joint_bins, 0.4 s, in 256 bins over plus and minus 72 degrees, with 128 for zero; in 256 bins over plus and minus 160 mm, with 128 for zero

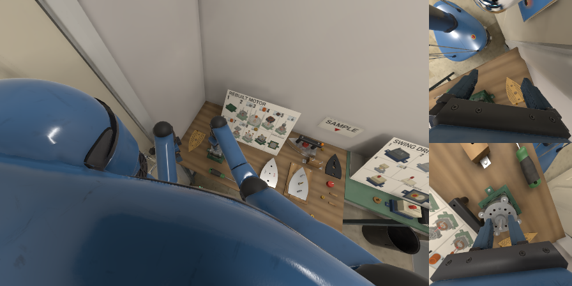R joints -47 30 63 0 -93 -21, 444 169 118, 0 0 -100, -92 38 0, 34. L joints 32 -14 125 0 -111 -70, 299 351 157, 1 0 -100, 61 79 0, 94. Torso joints 817. Base. Camera 88 27 903, 41 19 -89, 42 -91 0

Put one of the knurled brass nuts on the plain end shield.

133 114 166 128 104 128 99 128 128 128 128 128 128 254 128 128 128 128
